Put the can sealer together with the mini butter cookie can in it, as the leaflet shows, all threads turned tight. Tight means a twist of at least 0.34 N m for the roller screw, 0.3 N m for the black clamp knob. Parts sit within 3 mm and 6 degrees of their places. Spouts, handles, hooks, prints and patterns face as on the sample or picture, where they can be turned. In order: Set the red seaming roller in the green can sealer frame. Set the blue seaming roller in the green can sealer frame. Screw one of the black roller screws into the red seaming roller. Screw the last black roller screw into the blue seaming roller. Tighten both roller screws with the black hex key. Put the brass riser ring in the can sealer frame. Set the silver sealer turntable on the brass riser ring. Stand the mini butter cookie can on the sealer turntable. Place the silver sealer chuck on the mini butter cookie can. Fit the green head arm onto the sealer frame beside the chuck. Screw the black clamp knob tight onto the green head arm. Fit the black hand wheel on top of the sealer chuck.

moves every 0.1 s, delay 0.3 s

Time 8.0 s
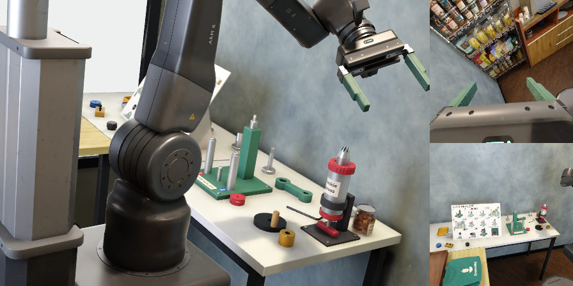C519 R588555503541552425411538477110e499484498

hold
B501502503
B505508509
B510517518
B514526527
R499500503 B518533536
B522540544
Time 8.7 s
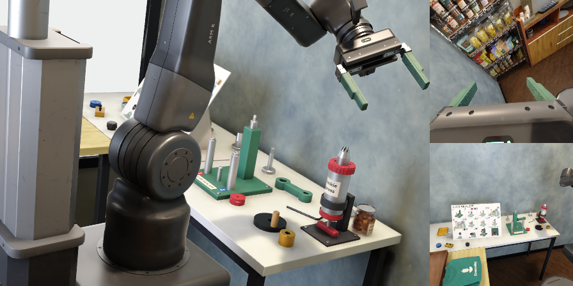C519 R588555507543552426411538475110e499484500

B525546550
B527551555
B528556560
B529559564
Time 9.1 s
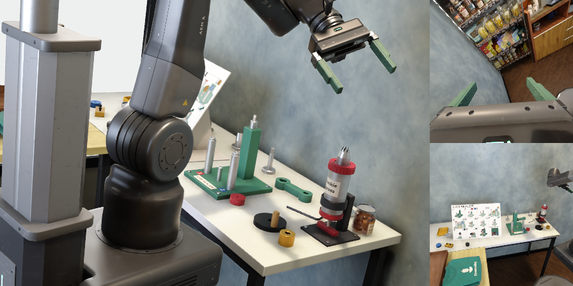C519 R580555537551552432414538465110e494484518

B531560566
B531561566
B531560565
B530558563
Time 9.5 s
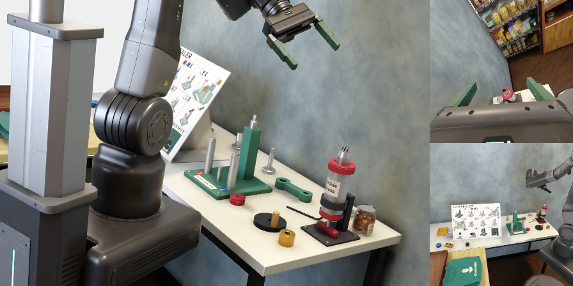C519 R561555583563552442422538450110e481484546

B528555559
B526551555
B524545549
B521539543
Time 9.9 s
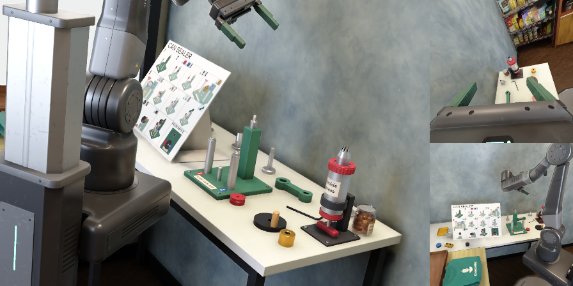C519 R533555627573552456434538436110e461484575

B517532535
B513524527
B509516517
B505507508
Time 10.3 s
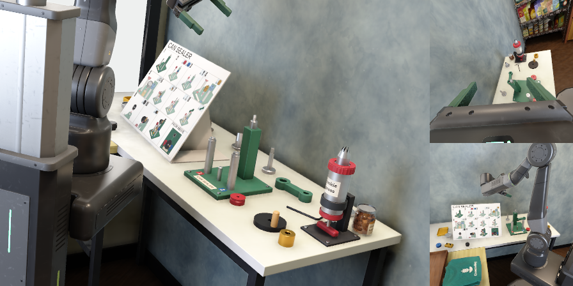C519 R507555655579552467444538427110e441484594

hold
hold
hold
hold
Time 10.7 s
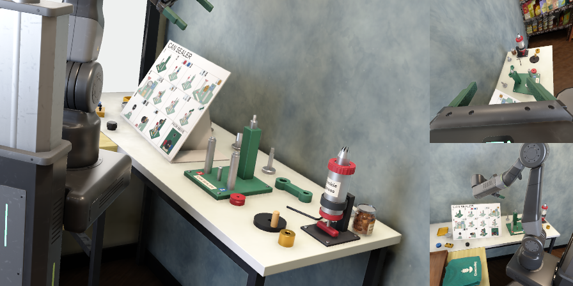C519 R498555662580552470447538424110e433484600

R502500496501503501460
R506500490502506503460
R512501482503511506460
R516503475504515508500
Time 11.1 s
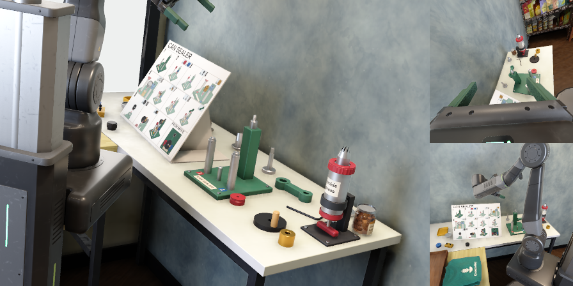C519 R498555662580552470446538425110e434484600

R519504471506518509460
R519506470507520509471
R518507471508521509500
R517509473509522508500
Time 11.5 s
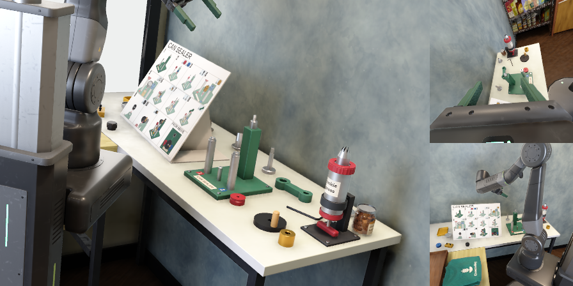C519 R504556653568561459430536438074e435484599

R516510474510522507500
R516511475511521507500
R515512477512522506500
R514514478512522505500
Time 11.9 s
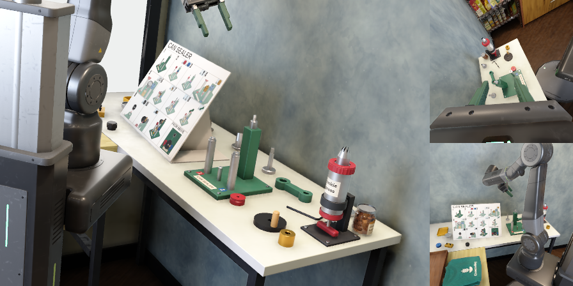C519 R512560641543575450410531469056e438484599

R513516480513522503500
R513517481514523502500
R513518482514523501500
R513520483514523500500
